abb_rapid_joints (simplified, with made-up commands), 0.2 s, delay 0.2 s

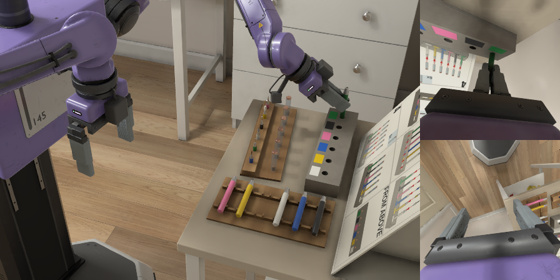R joints 135 43 77 125 94 106 -136, 333 -99 236, 0 0 -100, 0 100 0, 94. L joints 155 56 -1 117 -129 -49 120, 556 457 77, 68 35 -64, -45 89 0, 11. Torso joints 645. Base. Camera 874 -639 856, -41 66 -63, 85 52 -1
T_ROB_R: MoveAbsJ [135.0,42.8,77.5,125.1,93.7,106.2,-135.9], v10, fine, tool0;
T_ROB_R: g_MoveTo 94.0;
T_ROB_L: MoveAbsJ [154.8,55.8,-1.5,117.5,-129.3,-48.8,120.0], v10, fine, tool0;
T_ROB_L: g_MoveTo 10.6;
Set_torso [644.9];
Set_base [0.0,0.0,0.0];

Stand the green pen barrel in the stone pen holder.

T_ROB_L: MoveAbsJ [152.8,56.7,-0.6,116.9,-130.9,-49.1,121.0], v40, fine, tool0;
T_ROB_L: g_MoveTo 21.6;
Set_base [0.1,0.0,0.0];
